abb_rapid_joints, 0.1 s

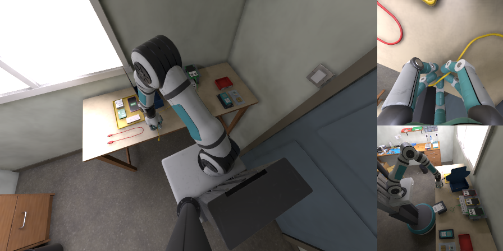R joints -23 39 116 0 24 140, 482 181 877, 0 0 -100, -46 -89 0, 17, tips 0 -19 144, 15 -5 142, 9 12 142, -9 13 142, -15 -5 142. Torso joints 765. Base. Camera 0 160 1692, 42 -21 -89, -44 -90 0
MoveAbsJ [-23.1,39.3,116.2,-0.1,24.4,140.5], vmax, fine, tool0;
g_MoveTo 17.3;
Set_thumb [0.0,-19.2,143.7];
Set_index [15.1,-4.9,142.4];
Set_middle [9.0,12.4,142.3];
Set_ring [-9.0,12.5,142.3];
Set_little [-14.8,-4.9,142.3];
Set_torso [765.4];
Set_base [0.0,0.0,0.0];

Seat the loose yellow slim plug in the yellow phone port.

MoveAbsJ [-23.1,38.9,116.2,-0.1,24.8,140.5], vmax, fine, tool0;
g_MoveTo 34.0;
Set_thumb [0.0,-25.1,146.4];
Set_index [23.3,-8.0,146.3];
Set_middle [15.0,20.5,146.1];
Set_ring [-14.8,20.3,146.1];
Set_little [-23.9,-8.0,146.1];
Set_base [0.0,0.1,0.0];
